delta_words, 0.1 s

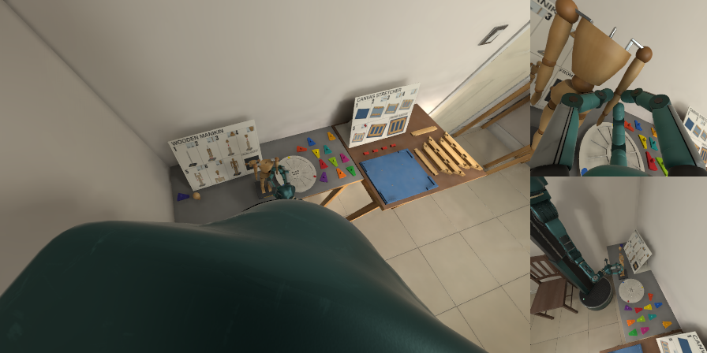R 60 709 392, -21 -6 98, 98 -9 20, 13, tips 0 -18 152, 11 6 150, -12 7 150. Base. Head 21 64. Camera 1704, 0 90 45, 100 0 0

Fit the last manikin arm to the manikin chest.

R down 1 close 12t500510495i500495499m502494498 B500500500
